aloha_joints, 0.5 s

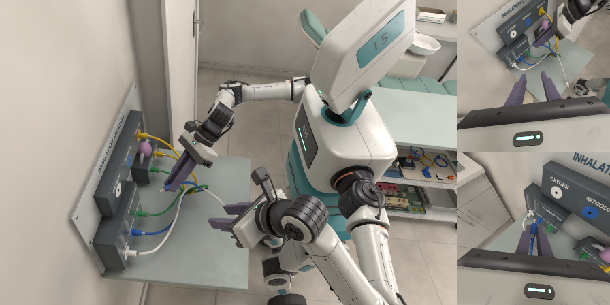R joints 77 9 -63 97 -130 82 50, 551 105 241, 54 43 -72, 50 -85 -13, 16. L joints 99 81 -56 114 -65 88 -4, 416 288 373, 44 -46 -77, -72 -69 0, 40. Torso joints 360. Base. Camera 481 648 996, -11 -66 -74, -99 6 10
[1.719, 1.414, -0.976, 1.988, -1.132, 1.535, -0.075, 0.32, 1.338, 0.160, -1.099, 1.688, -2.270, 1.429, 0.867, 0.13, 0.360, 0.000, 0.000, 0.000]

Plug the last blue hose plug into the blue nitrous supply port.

[1.719, 1.415, -0.976, 1.989, -1.132, 1.535, -0.076, 0.32, 1.366, 0.151, -1.100, 1.646, -2.412, 1.576, 1.172, 0.00, 0.360, 0.000, 0.000, 0.000]
